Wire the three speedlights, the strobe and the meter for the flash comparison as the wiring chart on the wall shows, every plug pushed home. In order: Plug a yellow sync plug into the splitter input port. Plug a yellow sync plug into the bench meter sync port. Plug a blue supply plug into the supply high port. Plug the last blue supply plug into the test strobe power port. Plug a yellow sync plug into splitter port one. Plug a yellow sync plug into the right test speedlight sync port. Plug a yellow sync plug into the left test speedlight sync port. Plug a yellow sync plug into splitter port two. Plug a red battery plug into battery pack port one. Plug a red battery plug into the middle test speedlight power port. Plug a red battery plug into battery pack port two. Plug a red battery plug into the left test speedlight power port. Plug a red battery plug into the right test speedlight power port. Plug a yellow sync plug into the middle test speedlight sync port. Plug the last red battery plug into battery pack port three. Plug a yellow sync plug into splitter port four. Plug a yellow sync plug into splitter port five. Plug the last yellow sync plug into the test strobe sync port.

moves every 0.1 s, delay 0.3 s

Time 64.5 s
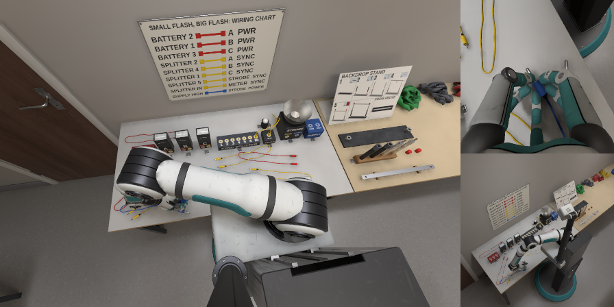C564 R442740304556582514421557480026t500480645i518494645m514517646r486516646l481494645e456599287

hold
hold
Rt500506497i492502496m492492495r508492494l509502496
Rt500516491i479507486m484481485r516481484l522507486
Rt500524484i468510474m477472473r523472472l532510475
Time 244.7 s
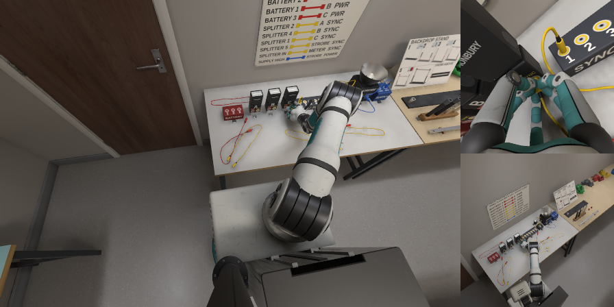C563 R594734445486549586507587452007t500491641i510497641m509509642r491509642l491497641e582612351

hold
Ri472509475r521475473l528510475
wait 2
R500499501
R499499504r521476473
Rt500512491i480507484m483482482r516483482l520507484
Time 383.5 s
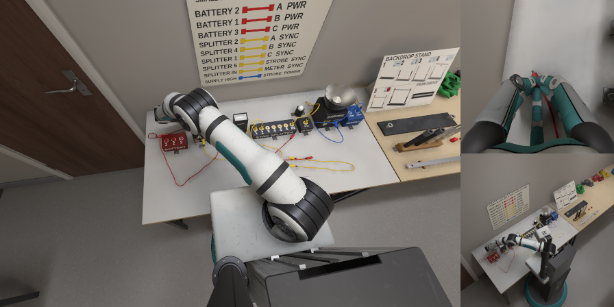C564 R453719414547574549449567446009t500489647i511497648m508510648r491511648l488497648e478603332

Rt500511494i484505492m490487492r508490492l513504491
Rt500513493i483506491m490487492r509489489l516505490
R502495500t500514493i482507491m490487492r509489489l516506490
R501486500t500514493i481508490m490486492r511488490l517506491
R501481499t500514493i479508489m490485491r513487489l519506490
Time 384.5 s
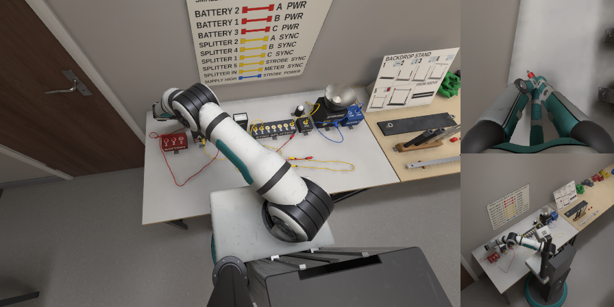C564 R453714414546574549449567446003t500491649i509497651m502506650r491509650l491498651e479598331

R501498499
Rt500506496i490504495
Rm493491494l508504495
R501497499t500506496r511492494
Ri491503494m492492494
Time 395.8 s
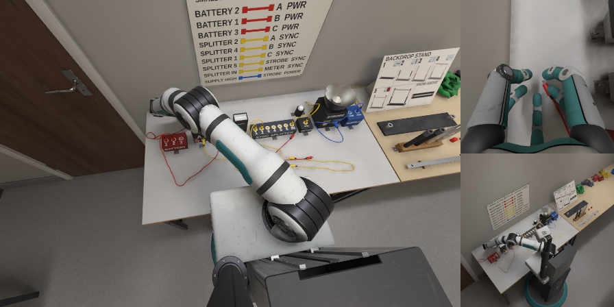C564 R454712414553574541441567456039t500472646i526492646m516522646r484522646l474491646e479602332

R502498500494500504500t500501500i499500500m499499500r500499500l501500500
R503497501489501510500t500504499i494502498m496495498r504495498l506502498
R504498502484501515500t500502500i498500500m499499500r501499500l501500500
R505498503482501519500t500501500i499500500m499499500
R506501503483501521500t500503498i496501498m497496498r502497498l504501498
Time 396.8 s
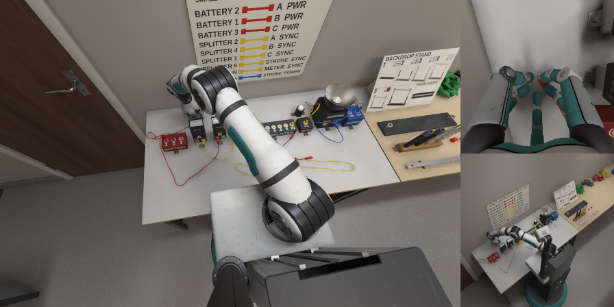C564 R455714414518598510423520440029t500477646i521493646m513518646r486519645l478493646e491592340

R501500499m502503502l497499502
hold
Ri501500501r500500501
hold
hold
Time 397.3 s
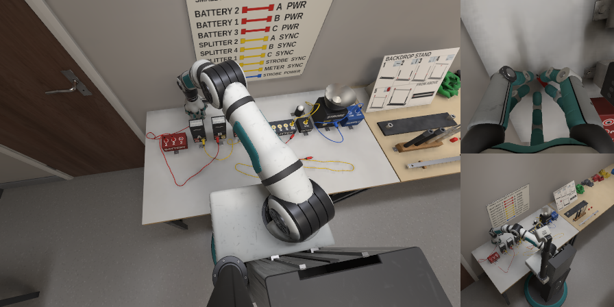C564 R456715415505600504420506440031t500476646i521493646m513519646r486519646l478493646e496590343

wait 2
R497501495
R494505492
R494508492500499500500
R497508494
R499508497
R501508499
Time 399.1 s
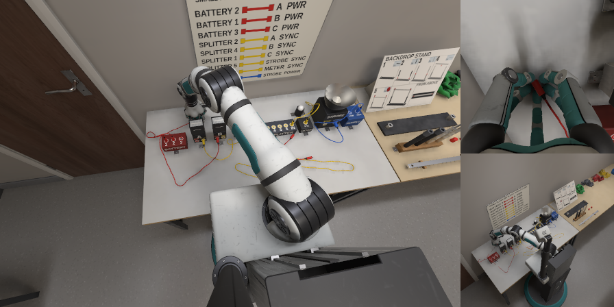C564 R454722413505600504421506439023t500479646i518494646m511516646r489515646l482494646e495595343

R497496496513500483500t500501499l501500500
R497496497514500481500
R497497497515500480500i499500500r502499500
R497498496516500480500t500501500
R497498496516500481500
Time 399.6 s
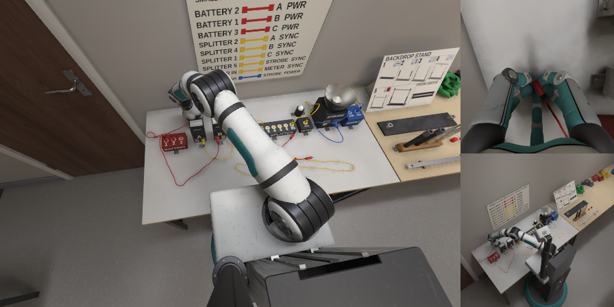C564 R454721413524596518424530442021t500480646i516495646m511515646r489514646l483495645e490595340

R497498497514500483500r501499499
R498498498509500489500
hold
Rm499499499
hold
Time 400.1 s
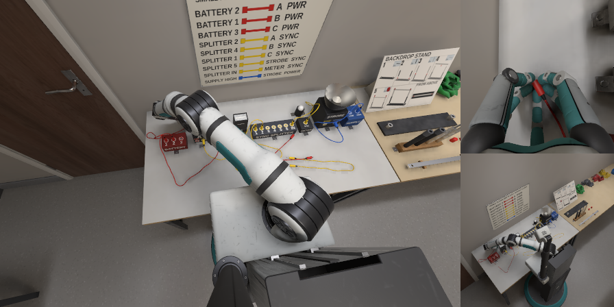C564 R453720412552575540440566454021t500480646i515495646m511515646r490514646l484495645e479606333

Rt500502499i498501499m498498499r502498499l502501499
Rt500507497i492503495m494493496r506492495l508503496
Rt500514493i483506489m489485490r511485489l517506490
Rt500519488i476508482m485479482r515479482l524508483
Rt500519488i475507482m486480483r515480482l524507482
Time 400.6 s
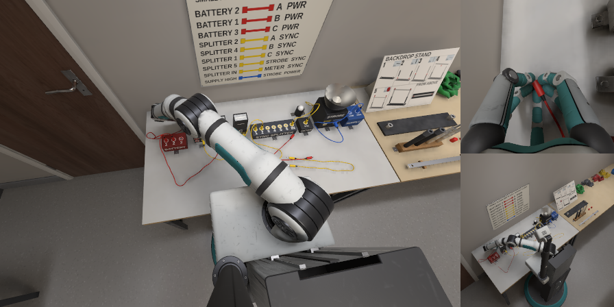C564 R453719412553574541441567455019t500481646i514495645m510513645r491513645l485495645e478608332

Rt500519487i475507481
R502498499m487481483r514480482l524507481
R502492499t500520487i474507480l525507480
R501485499t500520486i473507479m486480482r515479481l526507479
R501482499i473507478r515479480
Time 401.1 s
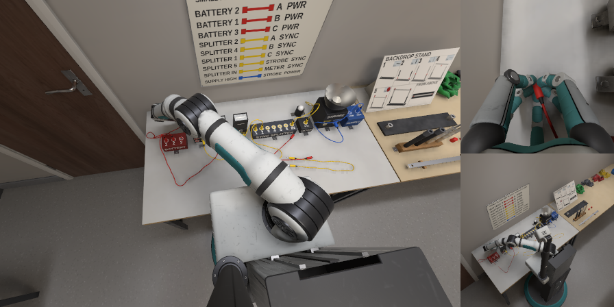C564 R453719412553574541441567455009t500485644i511497643m506509643r494509643l489497643e478608332

R501482499t500521485i472507477m486479481r516478479l527507477
R501488499t500522485i471507477l528507477
Rt500522484i471507476m485478480r516477478l529507476
Ri470507475m485478479l529508475
Rt500523483i469507474m485477478r517476477l530508474
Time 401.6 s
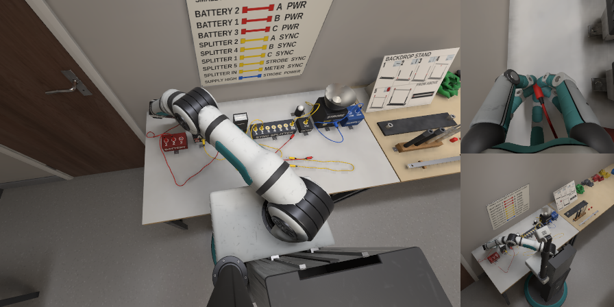C564 R454713412553574541441567455009t500485644i511497643m506509642r494509643l489497643e478602332

Rt500524483i468507473m484477478r517476476l531508473
Rt500524482i468508472m484476477r517475475l531508472
Rt500525481i467508471m484476476l532508471
Rr518475474
hold
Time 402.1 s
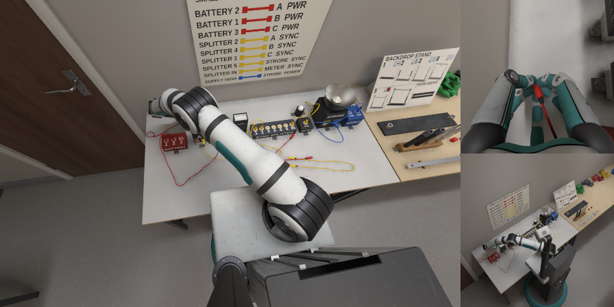C564 R453712412553574541441567455008t500485644i511497643m506508642r494508643l489497643e478601331

hold
R501504499
R501510499
R501514499i467507470m484476477r517475475l533508470
R501512500t500520487i473506479m488481484r514480483l526507479
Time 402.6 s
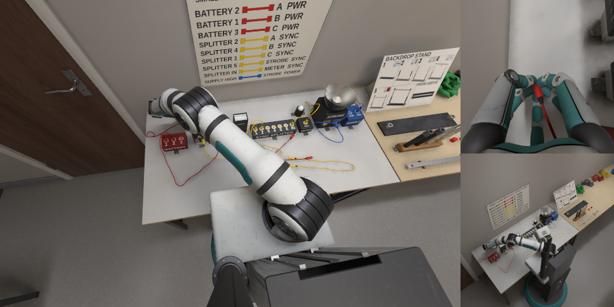C564 R453712412553574541441567455008t500485644i511497643m506508642r494508642l489496643e478601332

R502507499t500507496i490502494m495493495r505493495l510503494
R501501500500500500500t500499500i500501500m499500500r501500500l500500501
Ri501500500m500500499r500500499l499500500
Rt500500499m500500499r500500499
Rt500500499i500500499m500500499r500500499l500500499
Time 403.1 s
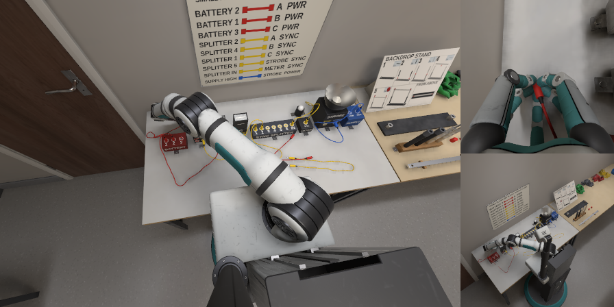C564 R454718412553574541441567455010t500484645i512497643m507509643r493509643l488496643e478607332

Rt500498499i502499499m501501499r499501499l498499499
Rt500492501i509496501m506508501r494508501l492497501
Rt500490501i513495502m508512502r491512502l487495502
Rt500492502i511496503m507510503r493510503l490496503
Rt500497501i506498502l494498502
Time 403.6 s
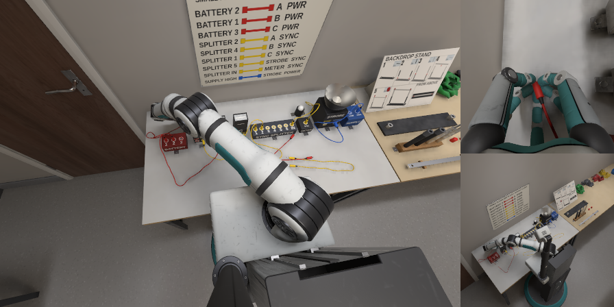C564 R453718412553574541441567455014t500482644i514496643m508511643r492511643l486496643e478607332

Rm502502502
R501497499
R500492498l499500501
R498487497
R497484496
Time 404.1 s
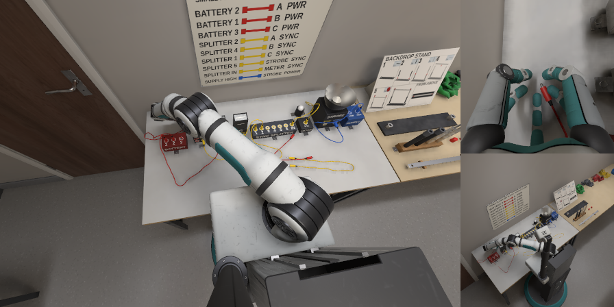C564 R453718412553574541441567455039t500472646i526492646m516522646r484522646l475491646e478607332

R497485496
R499491497
hold
hold
hold
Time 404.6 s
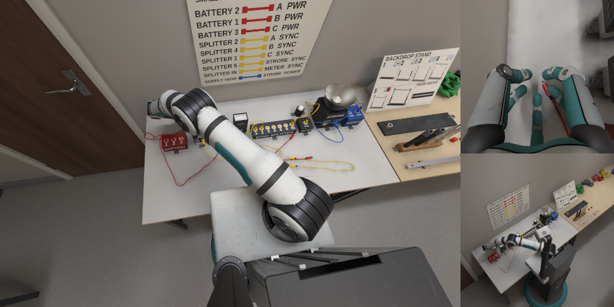C564 R452712411553574541441567455039t500472646i526492646m517522647r484522646l474491647e477602331

R501498499
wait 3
R501498499495500504500t500503501i498501501m498497500r501499501l504501500
R501497499490501509500t500504501i496501501m497497500r502497501
R501497499484501516500t500501500i498500499m498498499r501499500l503501499
R501499498481501521500t500505498i492502497m495494497r505494497l508503497
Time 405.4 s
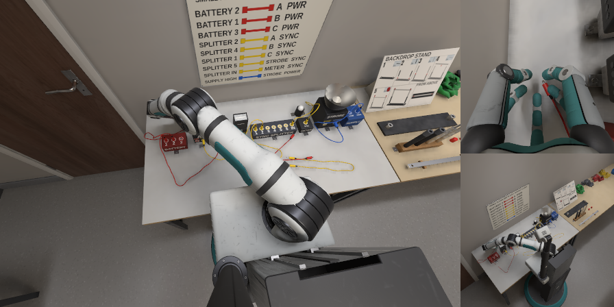C564 R452712411553574541441567455039t500472646i526492646m517522647r484522646l474491647e477602331

R500500499481500524500t500502499i498501499m499499499r501499499l502501499
R500503498483500525500t500505498i495502498m497496498r503496498l505502498
R500504498487500522500t500506498i493503497m496494497r505493497l507502497
R501503499492501517500t500507497i490503496m495492496r506492496l509503496
R501501499496501510500t500496502i505498503m503504503r497503503l495498503
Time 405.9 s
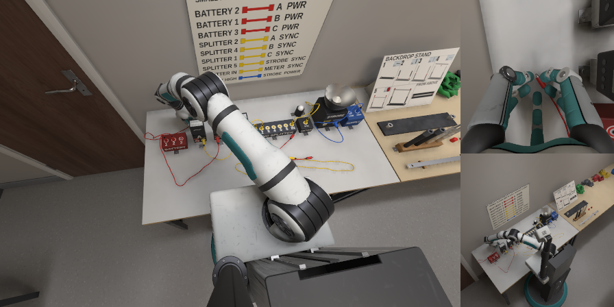C564 R451713410529594517426533441028t500477646i520493645m512517645r487518645l480494645e486592336

Rr495506504l492497504
hold
Ri503499501r498503501
hold
hold
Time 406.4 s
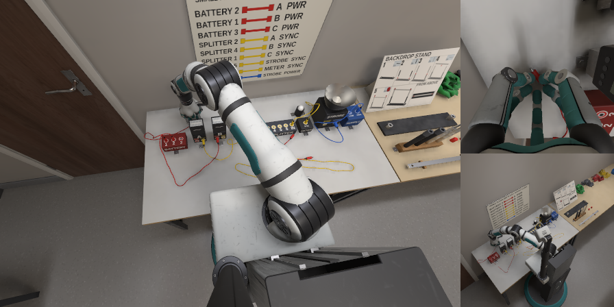C564 R450714409505600504421506439021t500480645i517494645m511515644r489514645l483495645e493589340

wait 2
R502507500500499500500
R503513501
R503514501
R502510500
R502506500
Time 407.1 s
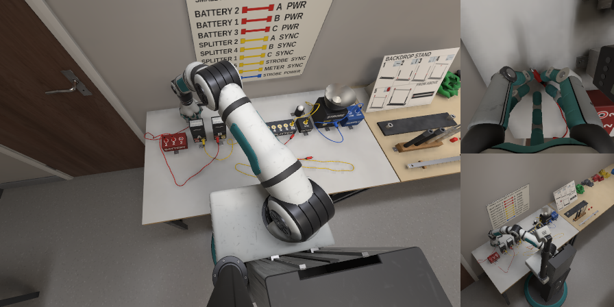C564 R450716409504600504421506439031t500476647i522493647m514519647r486519647l478493647e493590341

R502504500t500502500i498501500m499498500r501498500l502501500
R503503500t500501500i499500500m499499500r501499500l501501500
R503501500t500502499i497501499m498498499r502498499l503501499
R503499501t500502499i497501499m498498499r502498499l503501499
R502499500501500499500
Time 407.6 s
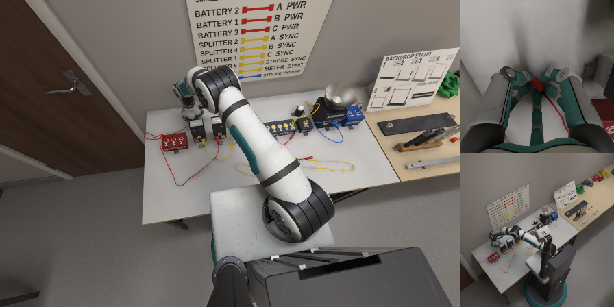C564 R451721410504600504421506438031t500477647i522493647m514519647r486519647l478493647e493594342

R500498498505500493500
R499497497510500487500
R497497496513500483500
R497497496514500482500
R497497497515500481500
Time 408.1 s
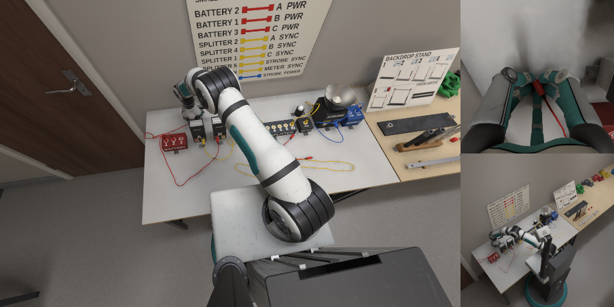C564 R451722410509599507422511439025t500479646i518494646m512517646r488516646l482494646e492594341

R497497497516500480500
R497497497516500481500
R497498496514500483500
R498498497509500489500
hold
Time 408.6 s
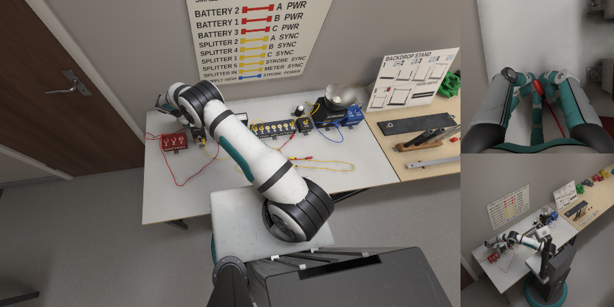C564 R451720410536589528430546445025t500479646i518494646m512516646r488516646l482494646e481601334

R502499500501500499500
hold
R501499499
hold
R499498499505502494500
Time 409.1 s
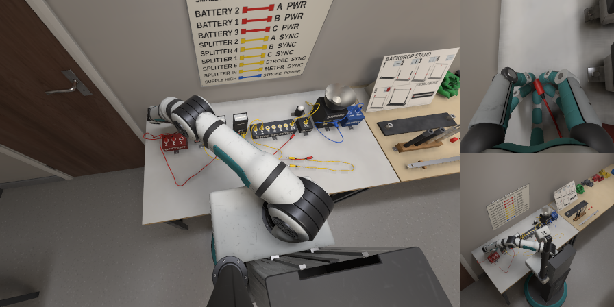C564 R450720409553574542442567455025t500479646i518494646m512516646r488516646l482494646e476608330

R498498500510504487500
R498500498508504488500
R500499498504502494500
hold
hold
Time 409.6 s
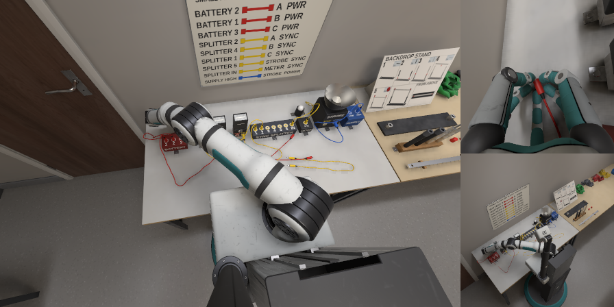C564 R449719410561566545447575461025t500479646i518494646m512516646r488516646l482494646e474617329

hold
Rt500508496i489504494m493490494r507490494l512504494
Rt500519489i475508483m484479483r516479483l525508483
Rt500521486i472509478m482476478r518476478l528509478
Rt500516490i476508481m485481482r515481482
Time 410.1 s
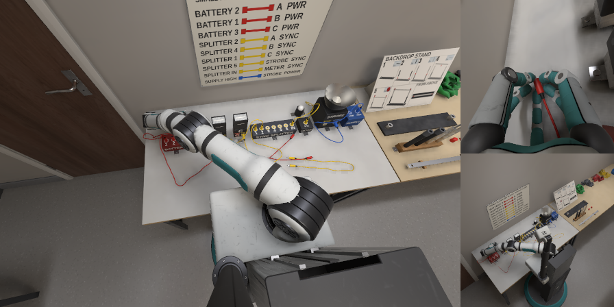C564 R449719409565561546451579465024t500479646i518494646m512516646r488515646l482494646e473622328

Ri476508481
Rt500516490i475508480m485481482r515481482l524508480
R501494499t500516489i474508479m485480481r516480481l525509479
R501487499t500517488i474508478m485479480r516480480l526509478
R501482499t500518487i473509477m484479479r517479479l527509477
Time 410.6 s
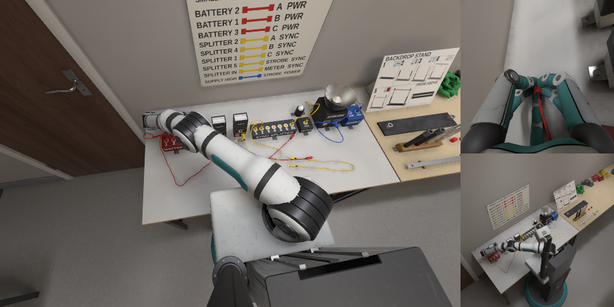C564 R449719409565561546451579465007t500487642i511496642m507509641r493508641l489496642e474622327

R502481499i472509476m484478478r517478478l528509475
R502486499t500519486i471509475m483478477r517478477
R501493499t500520485i471509474m483477476r518477476l529510474
hold
hold
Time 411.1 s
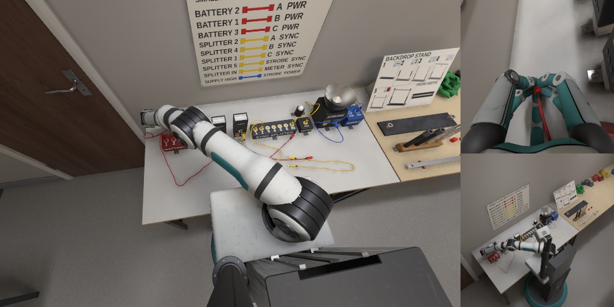C564 R449714409565561546451579465007t500488642i511497642m507509641r493508641l489496642e473615328

R501496499
R501488499
R499478499501499500500
R492469495506492496500
R484463491510485492500
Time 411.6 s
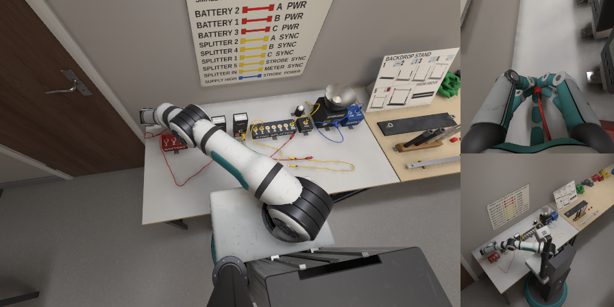C564 R449711409565561546451579464007t500488642i511497642m507509641r493508641l490497642e473614328

R478463488512482491500
R477466489513481492500
R476468489513480493500
R475469489512479494500
R475469488512479495500
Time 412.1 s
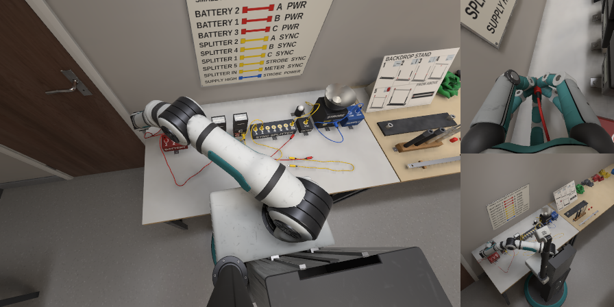C564 R444697407561551561462586466007t500488642i511496642m507509641r493508641l490497642e470600322

R474469488512479496500
R472470488511478497500
R472470488510477498500
R470470486510477499500
R469469486510478501500i470509473m483477477r518478477l529510473
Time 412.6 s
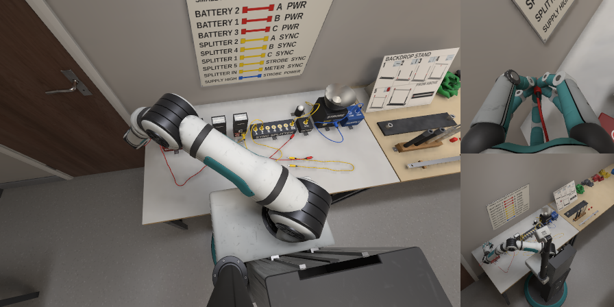C564 R428678402533526591485596478007t500488642i511497642m507509641r493508641l490497642e468587312

R467470486508478502500
R468472486507479502500
R474478488506483502500
R481485491504488502500
R490491495502494501500
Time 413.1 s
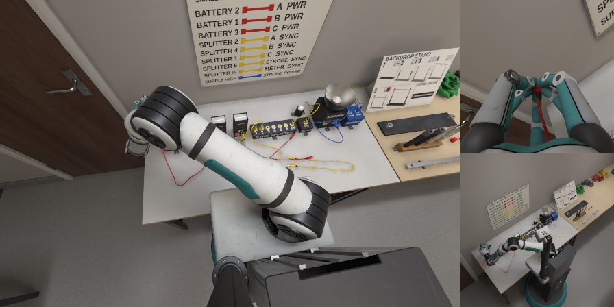C564 R410662396493509599492599491007t500488642i511496642m507509641r493508641l490497642e470576306

hold
hold
hold
B498500500
B489500500
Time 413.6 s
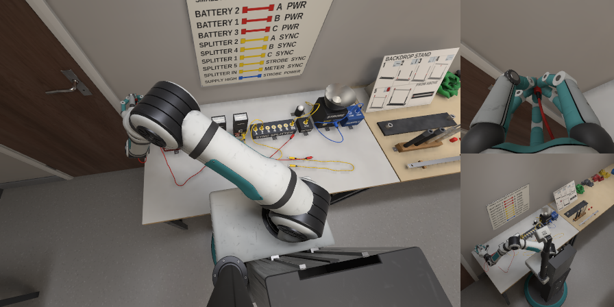C564 R400656392475503597491599495007t500488642i511496642m507509641r493508641l490497642e472572305

B475500500
B461500501
B450500501
B443500501
R501499500 B439500500
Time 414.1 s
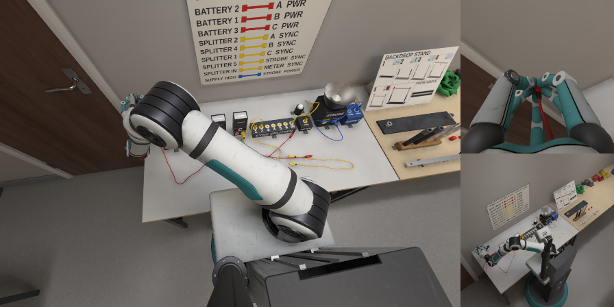C564 R400656391475503597491599495007t500488642i511496642m507509641r493508641l490497642e472572303

Rm483478478 B439500500
B444500501
B452500501
B463500501
B477500500
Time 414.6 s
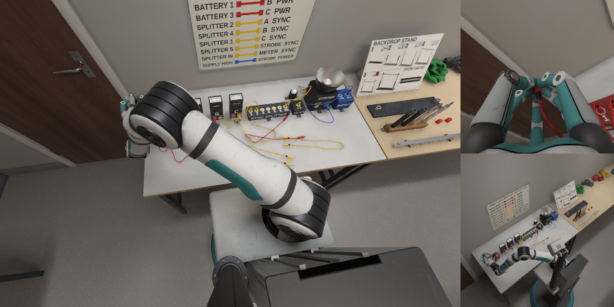C564 R400656392475502597491599495007t500488642i511496642m507509641r493508641l490497642e472572301

hold
hold
hold
hold
hold
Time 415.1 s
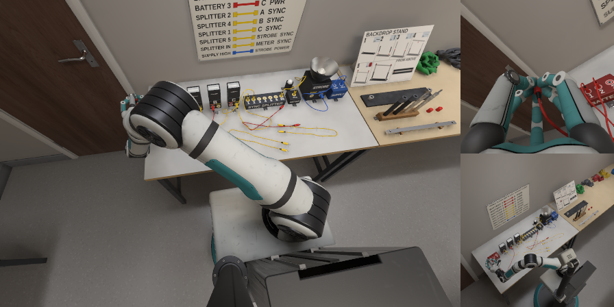C563 R400655392475502597491599495007t500488642i511497642m507509641r493508641l490497642e471573306

hold
hold
hold
hold
hold
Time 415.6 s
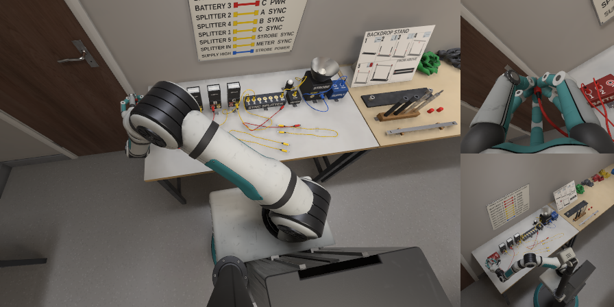C564 R400656392475503597491599495007t500488642i511497642m507509641r493508641l490497642e472572305

hold
hold
hold
Ri470509472m483478479r518479478
hold
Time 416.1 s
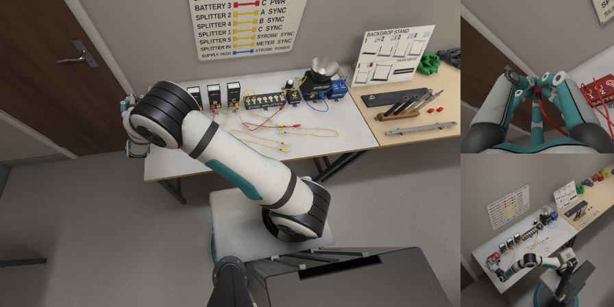C564 R400656392475503597491599495007t500488642i511497642m507509641r493508641l490497642e472572305

hold
hold
hold
R510503501500500499500
R520508504499500497500
R529518507498500495500
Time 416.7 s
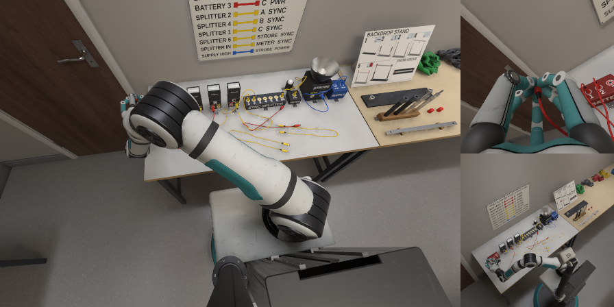C564 R400656392475503597491599495007t500488642i511497641m507509641r493509641l490497642e472572305

R533526508498500494500
R534533508497500493500
R534534508497500493500
R534535508496501494500
R533535508496501495500
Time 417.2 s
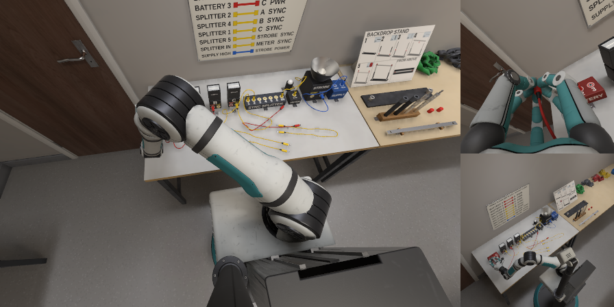C564 R412665395476507597499600492007t500488642i511497641m507509641r493509641l490497642e473573308

R532535508496501495500
R532536509497501495500
R531536510497502496500
R531536511496502497500
R530535511497502498500
